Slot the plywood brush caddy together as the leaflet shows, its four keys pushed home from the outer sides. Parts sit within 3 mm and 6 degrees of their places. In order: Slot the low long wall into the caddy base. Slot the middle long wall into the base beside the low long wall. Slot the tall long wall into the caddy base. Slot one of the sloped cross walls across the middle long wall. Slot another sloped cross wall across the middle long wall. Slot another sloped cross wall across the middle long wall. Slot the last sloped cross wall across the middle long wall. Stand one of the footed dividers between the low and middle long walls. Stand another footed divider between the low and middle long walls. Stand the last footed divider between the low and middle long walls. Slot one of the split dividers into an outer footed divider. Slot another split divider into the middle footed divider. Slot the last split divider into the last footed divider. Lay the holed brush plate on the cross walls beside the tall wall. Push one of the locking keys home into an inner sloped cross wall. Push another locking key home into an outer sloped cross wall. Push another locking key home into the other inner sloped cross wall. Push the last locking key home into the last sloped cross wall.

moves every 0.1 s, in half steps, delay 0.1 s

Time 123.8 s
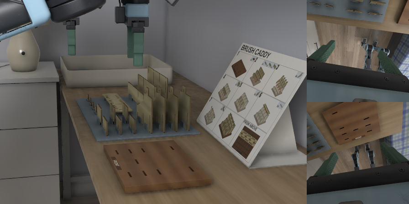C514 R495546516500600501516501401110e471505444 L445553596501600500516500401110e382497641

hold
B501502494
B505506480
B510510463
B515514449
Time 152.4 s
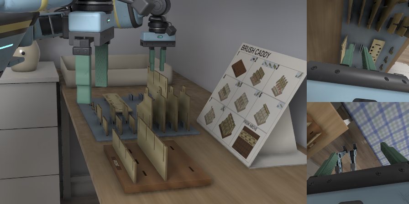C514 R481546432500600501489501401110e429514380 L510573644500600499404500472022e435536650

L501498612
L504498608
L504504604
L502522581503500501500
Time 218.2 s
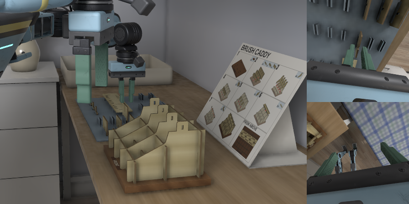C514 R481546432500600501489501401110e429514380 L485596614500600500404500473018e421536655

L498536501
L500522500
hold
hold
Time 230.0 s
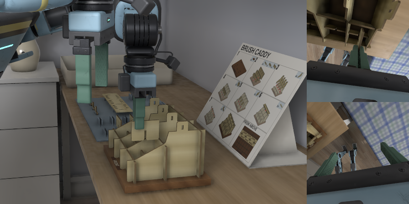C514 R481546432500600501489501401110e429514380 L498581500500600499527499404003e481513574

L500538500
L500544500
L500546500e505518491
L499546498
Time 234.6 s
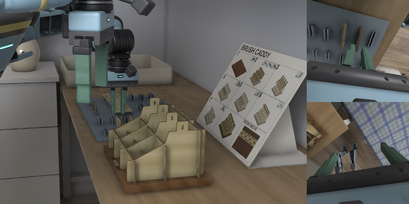C514 R481546432500600501489501401110e429514380 L480598591499600499404499472018e433532651

L500532500501500497500
L500528500
L500518500
L500506500
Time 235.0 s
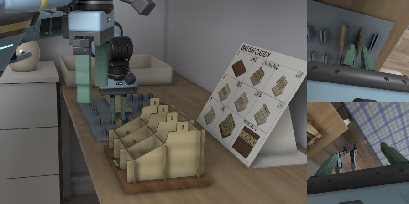C514 R481546432500600501489501401110e429514380 L480604591501600500404501472018e434534651

hold
L500500500500500500482
hold
hold
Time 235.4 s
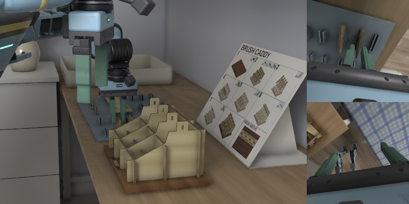C514 R481546432500600501489501401110e429514381 L480605591501600500404501472007e434534651

hold
L500496500
L500472500
L501448497500498500500
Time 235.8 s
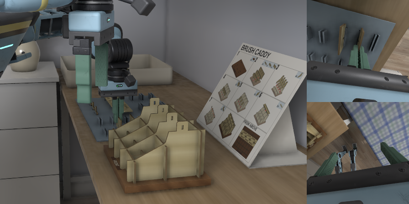C514 R481546432500600501489501401110e429514380 L480605591501600500404501472003e434534651

L503444488500484500500
L505448473500470500500e519474489
L510450456500464500500
L512448441500462500500
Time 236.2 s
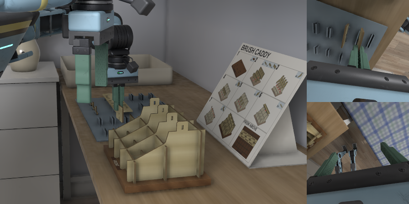C514 R481546432500600501489501401110e429514381 L481593588501600500408501461003e435531650

L513448432500462500500
L514448430500462500500
L514452432500464500500
L513458432500464500500e551456452
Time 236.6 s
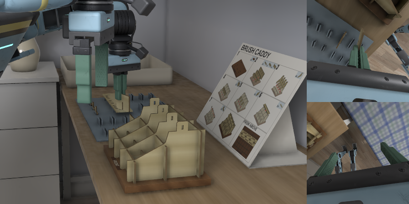C514 R481546432500600501489501401110e429514380 L483582574501600501422501437003e447523642

L512462431500462500500
L514466430500462500500
L514472432498462501500
L514476432497462499500
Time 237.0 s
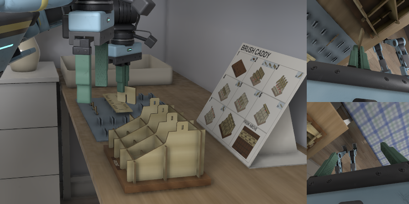C514 R481546432500600501489501401110e429514381 L486573559501600501443502418003e458514630

L513480432499462498500e537472441
L513486432500464500500e535472437
L514492432500464500500e532476436
L514498430500462500500e531482435
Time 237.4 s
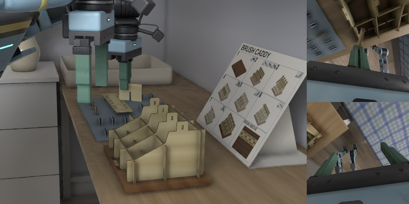C514 R481546432500600501489501401110e429514381 L488569545500600501468501405003e466508617

L513504432499462498500e528488436
L513508432499464498500e526492437
L513512432499464498500e525496435
L512516435500464500500e521496437
